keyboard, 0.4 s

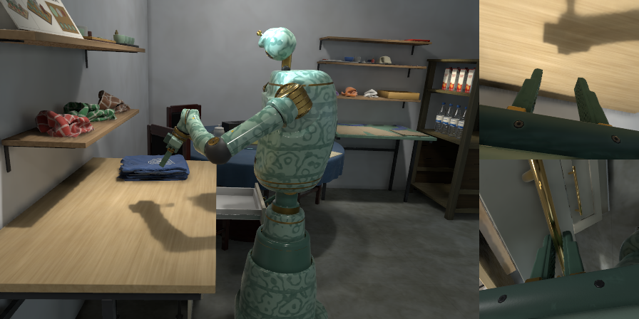R 195 764 1920, -83 55 -2, 55 83 3, 12. L -288 408 1424, -50 86 -2, 5 1 -100, 44. Base. Camera 1397, 1 26 97, 100 -5 0

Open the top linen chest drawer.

R> d13 x12
